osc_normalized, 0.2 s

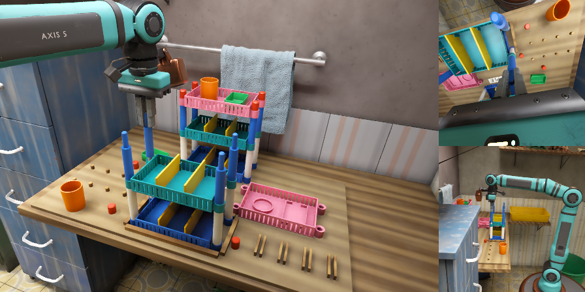R 566 -24 268, 0 0 -100, -24 97 0, 11. Camera 111 -514 563, 75 46 -48, 55 -84 5

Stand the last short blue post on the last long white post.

[-0.001, 0.001, -0.054, 0.000, 0.000, 0.000, 1.00]
